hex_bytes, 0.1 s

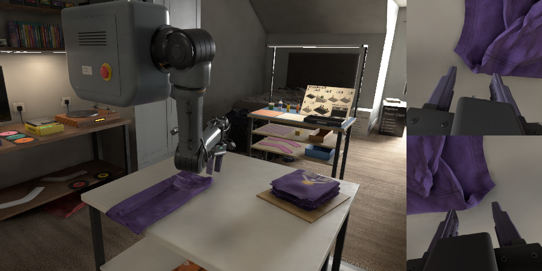R 52 515 1180, -10 98 -14, 59 17 79, 55. L -76 515 1275, -11 99 -13, -59 -17 -79, 55. Base. Camera 577, 0 29 96, 100 -1 0

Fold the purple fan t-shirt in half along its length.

8048198438667FE8016B47FB7E48437987FE8016B5800800800
